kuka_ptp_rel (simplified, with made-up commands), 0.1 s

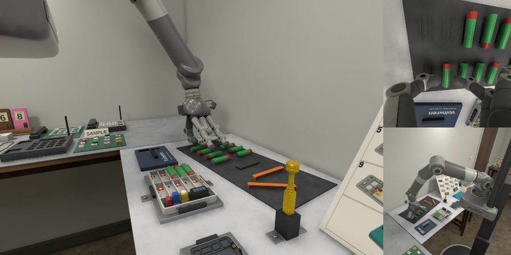R joints -49 68 -28 93 24 37 85, 556 211 29, 1 -17 -98, 2 -98 18, 24, tips 0 -25 158, 30 122 159, 0 22 160, -30 125 157. Torso joints 972. Camera 184 -407 270, 47 85 -24, 87 -49 -3

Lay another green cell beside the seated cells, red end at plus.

PTP_REL {A1 0.16, A2 0.34, A3 0.11, A4 -0.26, A5 0.10, A6 -0.13, A7 -0.01}
GRIP(14.7)
SET_thumb({thumb_x 0.0, thumb_y 2.4, thumb_z 0.0})
SET_index({index_x 0.0, index_y -1.2, index_z 1.2})
SET_middle({middle_x 0.0, middle_y -2.6, middle_z 0.0})
